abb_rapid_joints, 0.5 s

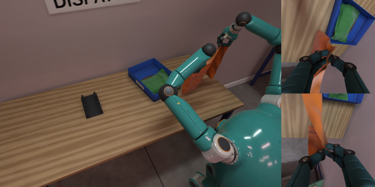R joints 161 76 -98 89 101 -104 37, 519 -291 394, 40 -23 -89, 92 11 39, 0, tips 0 -5 145, 12 3 147, -12 2 147. L joints 128 41 -54 93 -94 98 95, 510 -46 303, 43 -23 -87, 89 27 37, 0, tips 0 5 147, 12 -6 147, -12 -5 148. Torso joints 411. Base. Camera -27 711 977, 57 -39 -72, -55 -83 1
T_ROB_R: MoveAbsJ [160.7,75.7,-98.2,88.9,101.4,-104.2,36.9], vmax, fine, tool0;
T_ROB_R: g_MoveTo 0.0;
T_ROB_R: Set_thumb [0.0,-4.6,145.1];
T_ROB_R: Set_index [11.5,2.6,146.6];
T_ROB_R: Set_middle [-11.5,2.3,147.2];
T_ROB_L: MoveAbsJ [127.7,40.6,-54.0,93.1,-93.9,97.8,94.9], vmax, fine, tool0;
T_ROB_L: g_MoveTo 0.0;
T_ROB_L: Set_thumb [0.0,5.0,146.7];
T_ROB_L: Set_index [11.5,-6.2,147.0];
T_ROB_L: Set_middle [-11.5,-5.2,148.3];
Set_torso [410.7];
Set_base [0.0,0.0,0.0];

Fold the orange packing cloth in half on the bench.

T_ROB_R: MoveAbsJ [157.6,79.3,-95.5,89.5,104.4,-101.6,37.9], vmax, fine, tool0;
T_ROB_R: Set_thumb [0.0,8.0,138.8];
T_ROB_R: Set_index [11.5,-8.2,141.6];
T_ROB_R: Set_middle [-11.5,-8.6,141.9];
T_ROB_L: MoveAbsJ [135.0,40.0,-59.0,84.4,-88.3,102.0,83.7], vmax, fine, tool0;
T_ROB_L: Set_thumb [0.0,-11.8,138.1];
T_ROB_L: Set_index [11.5,5.7,142.0];
T_ROB_L: Set_middle [-11.5,9.5,141.4];
Set_base [0.2,0.1,0.0];
